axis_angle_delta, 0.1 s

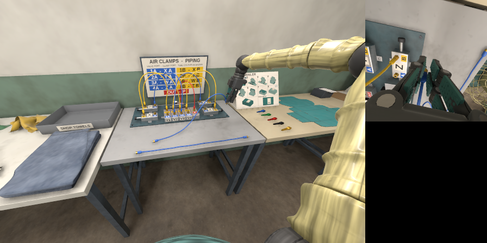R 769 -578 162, 2 16 -99, -97 22 1, 13. Base. Head -18 34. Camera 134 -29 510, 78 -26 -57, -32 -95 0

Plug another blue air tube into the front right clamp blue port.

position: 2.2 1.9 -0.6; rotation: 0.77 -0.19 -0.61 9.0; gripper: 0.0
base: 0.0 0.0 0.0
